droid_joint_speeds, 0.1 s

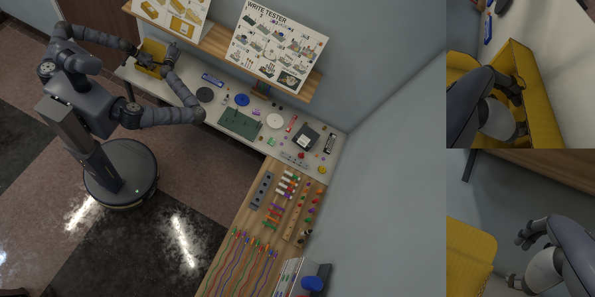R joints 64 48 -75 116 0 -49 91, 618 -95 976, 59 37 -72, 76 3 65, 41, tips 15 18 124, 23 75 125, 7 75 125, -10 40 66, -22 39 60. L joints 83 35 -103 98 78 -32 -17, 547 30 819, 27 0 -96, -18 98 -5, 24, tips 13 -25 125, 24 -62 125, 7 -66 126, -10 -40 66, -22 -39 60. Torso joints 630. Base. Camera -424 -790 2324, 42 9 -90, 44 -89 12

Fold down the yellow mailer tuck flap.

[-0.01, -0.21, 0.00, -0.03, -0.04, -0.17, -0.03, 0.57, 0.000, 0.000, 0.000, 0.000, 0.000, 0.000, 0.000, 0.000, 0.000, 0.000, 0.000, 0.000, 0.000, 0.000, 0.000, 0.00, 0.00, 0.00, -0.01, 0.01, 0.00, -0.01, 0.56, 0.012, 0.002, -0.001, 0.001, -0.017, -0.006, 0.000, 0.000, 0.000, 0.000, 0.000, 0.000, 0.000, 0.000, 0.000, 0.000, 0.000, 0.000, 0.00]
